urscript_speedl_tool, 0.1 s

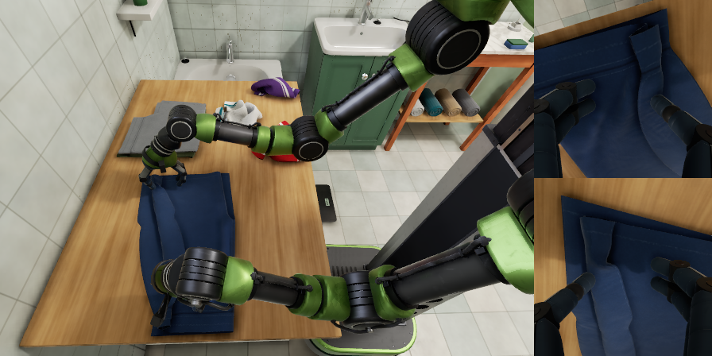R -291 679 513, -12 99 0, 91 11 40, 60, tips 0 -39 145, 12 38 147, -12 38 147. L -174 678 180, -6 100 0, -95 -6 32, 60, tips 0 39 145, 12 -38 147, -12 -38 147. Base. Camera 1564, 3 78 62, 100 -3 0

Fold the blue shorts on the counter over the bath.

speedl(in_tool([-0.051, 0.011, -0.011, 0.23, 0.06, -0.02]), a=5) # right
rq_move(134) # right
set_thumb([0.000, 0.000, 0.000]) # right
set_index([0.000, 0.000, 0.000]) # right
set_middle([0.000, 0.000, 0.000]) # right
speedl(in_tool([-0.045, 0.011, -0.011, -0.14, 0.12, -0.06]), a=5) # left
rq_move(135) # left
set_thumb([0.000, 0.000, 0.000]) # left
set_index([0.000, 0.000, 0.000]) # left
set_middle([0.000, 0.000, 0.000]) # left
set_base([0.000, 0.000, 0.00])
